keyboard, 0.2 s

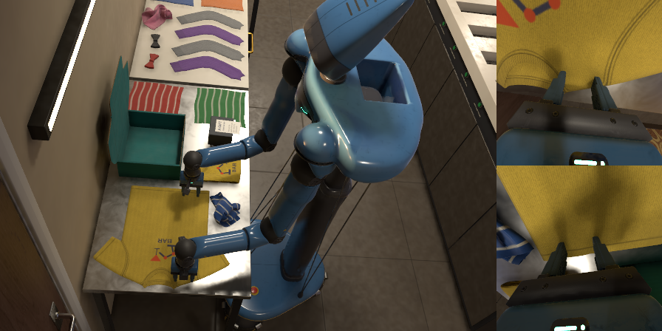R -28 1638 1101, 0 100 0, -100 0 -1, 50. L -25 1638 717, 0 100 0, 100 0 1, 50. Base. Camera 1653, 10 79 61, 99 -13 0

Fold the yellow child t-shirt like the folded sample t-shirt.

L> f1
